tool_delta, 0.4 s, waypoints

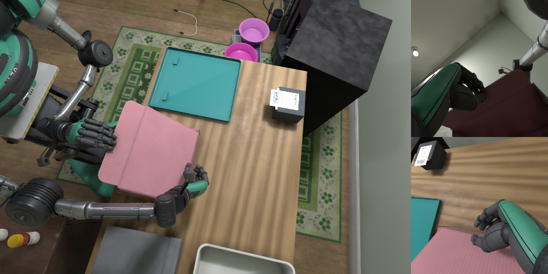R -28 743 148, -18 61 78, 85 50 -19, 16, tips 15 31 124, 21 62 125, 4 63 125, -12 62 122, -28 65 109. L -267 623 184, 92 31 -22, -30 95 8, 0, tips 15 -42 124, 21 -55 125, 4 -54 126, -13 -56 122, -28 -53 110. Base. Camera 1703, 2 95 33, 100 -2 0

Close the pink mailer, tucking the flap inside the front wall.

R500500500t500500500i500500500m500500500r500500500l500500500 L500500499500500500500t504471484i499515493m500509495r500504498l500502499 B500500500
